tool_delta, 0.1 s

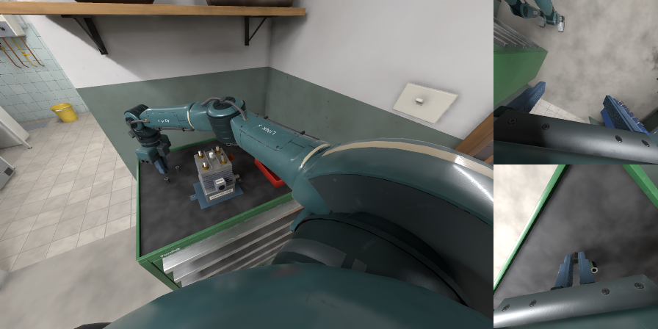R -314 429 456, 0 100 0, 22 0 98, 12. L -520 189 -157, 0 100 0, -70 0 -72, 110. Base. Head -46 42. Camera 463, 0 67 74, 100 0 0

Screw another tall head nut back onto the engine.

R485499468500500478488 L500500500 B500500500 E500500
